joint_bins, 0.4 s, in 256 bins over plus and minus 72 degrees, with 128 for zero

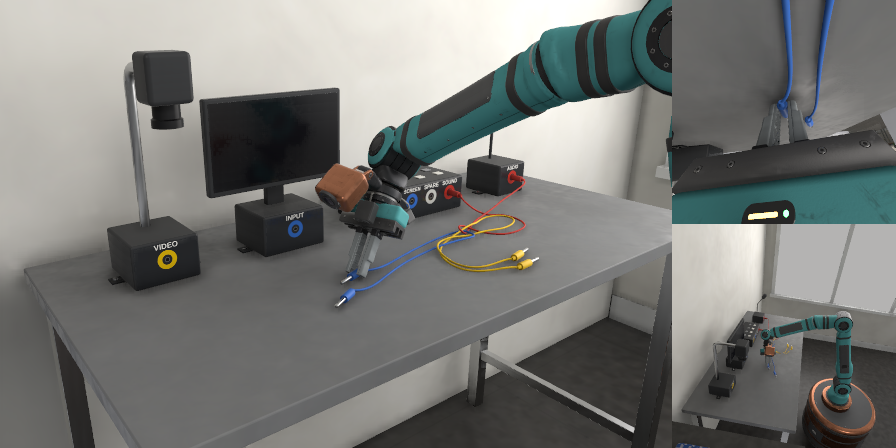R joints 1 11 107 34 79 -123, 680 112 816, -20 55 -81, -94 -35 0, 12. Camera -95 719 1235, 77 -56 -32, -59 -81 -1

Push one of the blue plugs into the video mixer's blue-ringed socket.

130 123 126 131 128 141 1
